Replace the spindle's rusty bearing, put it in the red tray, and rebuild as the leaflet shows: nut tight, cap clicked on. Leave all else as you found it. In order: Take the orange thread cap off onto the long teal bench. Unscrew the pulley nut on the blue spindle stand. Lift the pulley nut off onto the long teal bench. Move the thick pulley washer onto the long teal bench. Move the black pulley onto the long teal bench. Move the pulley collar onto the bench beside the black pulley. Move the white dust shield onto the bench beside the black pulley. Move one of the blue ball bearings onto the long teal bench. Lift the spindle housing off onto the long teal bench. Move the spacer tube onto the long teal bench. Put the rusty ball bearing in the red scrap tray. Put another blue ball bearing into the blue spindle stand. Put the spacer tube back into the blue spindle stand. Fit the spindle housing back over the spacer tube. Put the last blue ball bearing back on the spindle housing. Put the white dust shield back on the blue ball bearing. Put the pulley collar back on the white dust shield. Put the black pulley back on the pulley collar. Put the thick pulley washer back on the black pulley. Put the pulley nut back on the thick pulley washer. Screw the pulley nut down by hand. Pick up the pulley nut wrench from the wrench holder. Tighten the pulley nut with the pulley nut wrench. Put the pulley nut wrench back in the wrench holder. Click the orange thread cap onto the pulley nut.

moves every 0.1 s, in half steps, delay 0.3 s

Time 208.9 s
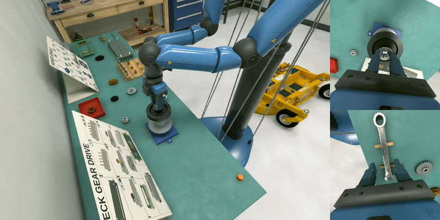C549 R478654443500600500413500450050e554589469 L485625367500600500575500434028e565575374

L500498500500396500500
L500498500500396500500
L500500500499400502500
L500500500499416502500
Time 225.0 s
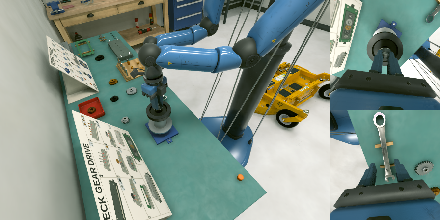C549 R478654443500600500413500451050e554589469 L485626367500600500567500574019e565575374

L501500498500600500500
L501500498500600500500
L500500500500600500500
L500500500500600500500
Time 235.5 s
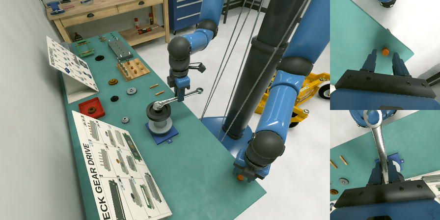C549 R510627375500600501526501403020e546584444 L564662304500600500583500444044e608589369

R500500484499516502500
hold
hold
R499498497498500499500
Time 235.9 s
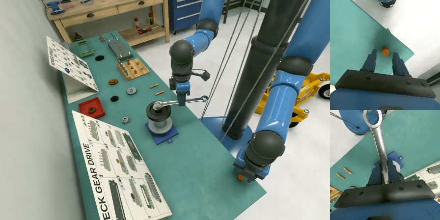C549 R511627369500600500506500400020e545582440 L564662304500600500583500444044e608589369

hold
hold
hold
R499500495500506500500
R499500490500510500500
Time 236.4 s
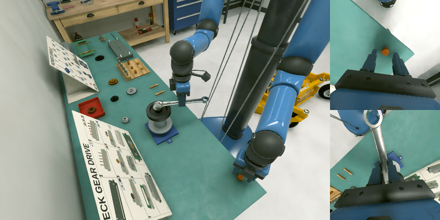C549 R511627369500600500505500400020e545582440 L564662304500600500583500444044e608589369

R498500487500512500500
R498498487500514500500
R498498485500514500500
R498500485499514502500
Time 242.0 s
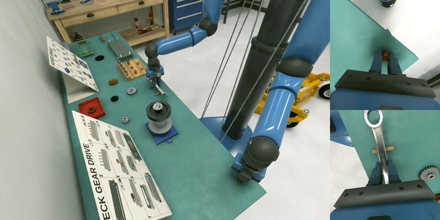C549 R478664442500600500412500453020e552589468 L564669304500600500583500444020e607588368

R500498500
hold
hold
hold
hold
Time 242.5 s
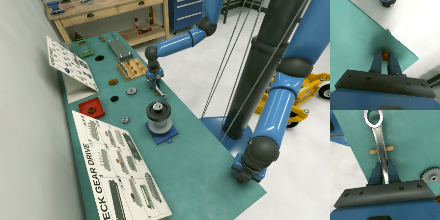C549 R478666442500600500412500453020e551589468 L564669304500600500583500444020e607588368

L500502500
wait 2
R500506500 L500494500
R502512501 L496482502
R502514501 L483462513499504502500
R502512501500500500523 L465442528500510500500
R499506502 L445432544500520500500
L431430556500526500500
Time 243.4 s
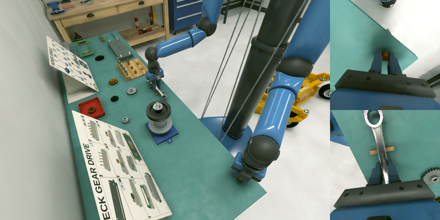C549 R478668442500600500412500453020e551589468 L563667305500600500583500444020e607589369

L422434563502530501500
L418438563503532499500
L417442564503530499500
L415442568502530501500
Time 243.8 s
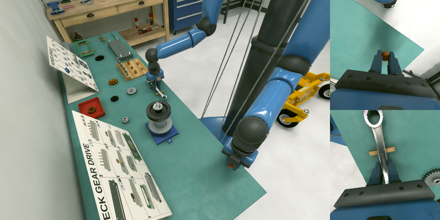C549 R478669443499600500412499453020e551589468 L550652315500600499573500431020e607589372

L413444567500532500500
L414446569500532500500
R502494501 L414448569502530501500
R502486501 L412450568502530501500
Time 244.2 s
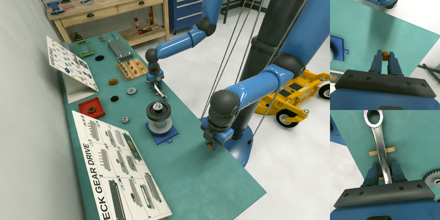C549 R478669443500600500412500453043e551589468 L532639330500600500555500416020e599588370

R500466500 L412452568502532501500
R502442501 L412454568502532501500
R511422504 L411458570500530500500
R520410510 L414462569500528500500
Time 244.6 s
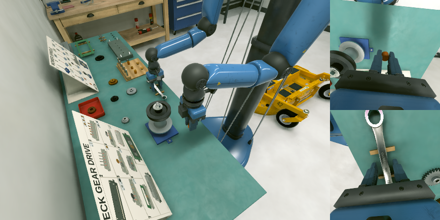C549 R478667443499600500412500453043e552589469 L513628345500600500533500406020e585585369

R526406515 L422470563502520501500
R529408518 L435480554502512501500
R530420516 L459498534
R523438512 L480514514
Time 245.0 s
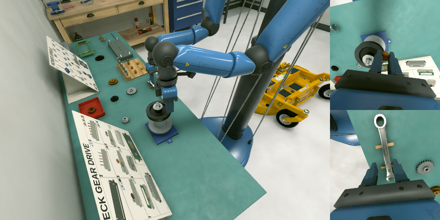C549 R480649444499600500412499452043e558589471 L494619361500600500512500401020e569577372

R515462507 L493518503
R508480502 L499516502
L500512500
L500508500
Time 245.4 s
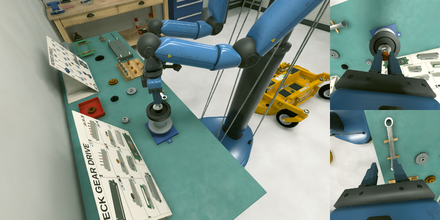C549 R486633447499600500412499453043e561589472 L486620367500600500508500400020e564575373

R499500502
hold
hold
hold
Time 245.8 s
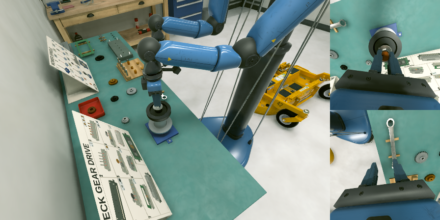C549 R487631447499600500412500452043e561589472 L485622367500600500508500400020e564575374

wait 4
L502502501
L502506501
L501508503
L499510502
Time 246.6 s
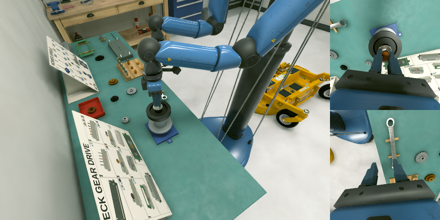C549 R487631448500600500412500452043e561589472 L486622367500600500508500400020e564575374

L499510502
L499512502
hold
L501510503
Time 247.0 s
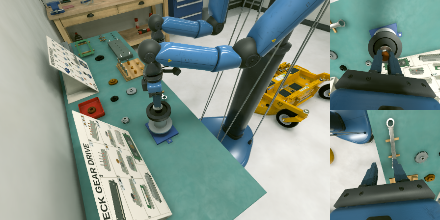C549 R487631448499600500412499452043e561589472 L486623367500600500508500400020e564575374

L501506503
L501502503
L501498503
L501494503
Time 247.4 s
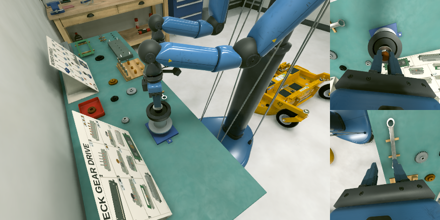C549 R487631448499600500412500452043e561589472 L486623367500600500508500400020e565575374

hold
hold
hold
L501496503
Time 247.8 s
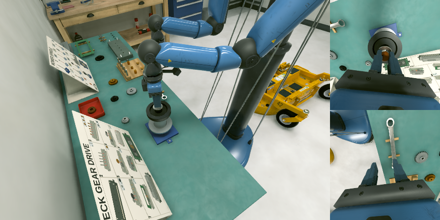C549 R486631447500600500412500452043e561589472 L486623367500600500508500400020e565575374

L501498503500500500522
hold
hold
hold
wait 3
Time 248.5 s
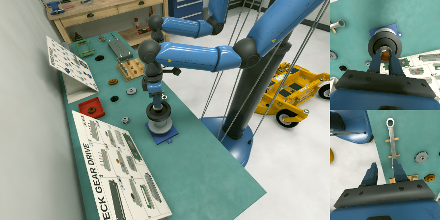C549 R486631448500600500412500452043e561589472 L486623367500600500508500400039e565575374

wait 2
L500492500
L500482500
L507460497
L518442490499498502500
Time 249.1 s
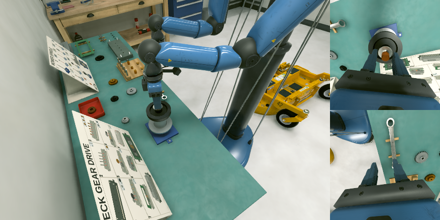C549 R487631448500600500412500452043e561589472 L486623367500600500508500400042e565575374

L544450470499490509500
L572468450498482515500
L590482440496480519500
L594488437494480517500
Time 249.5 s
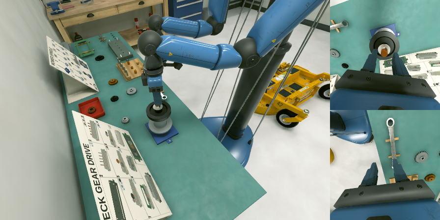C549 R486631448500600500412500452043e561589472 L488613365498600499510500400042e568577373

L591490438495478516500
L587490441495478516500
L577492446495482516500
L564494457496486511500
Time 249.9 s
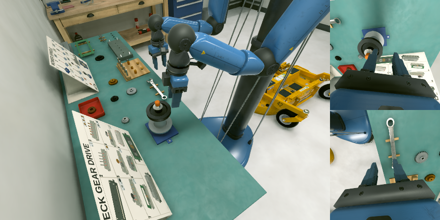C549 R487631447500600500412500452043e561589472 L507609352485599495525499403042e589586371

L543498472497490505500
L520500486498494503500
L506500494
hold
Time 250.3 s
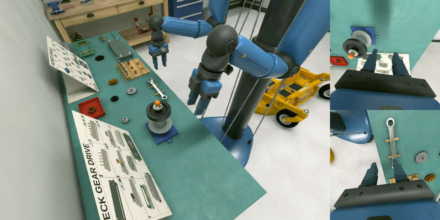C549 R487631448500600500412500452043e561589472 L523607342475596490537500407042e603589374

hold
hold
hold
hold
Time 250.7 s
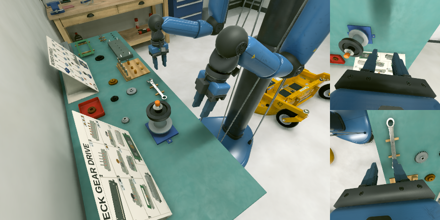C549 R486631448500600500412500452043e561589472 L524607340474596489538500408042e604589374

hold
hold
hold
hold
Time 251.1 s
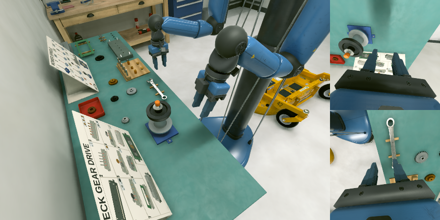C549 R487631448500600500412500452043e561589472 L524607340474596489538500408042e604589374

hold
hold
hold
hold
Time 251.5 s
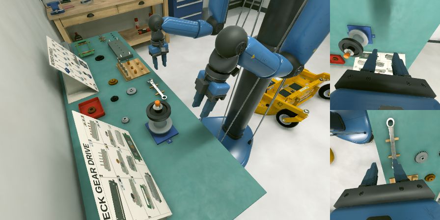C549 R487631448500600500412500452043e561589472 L524607340474596489538500408042e604589374

done
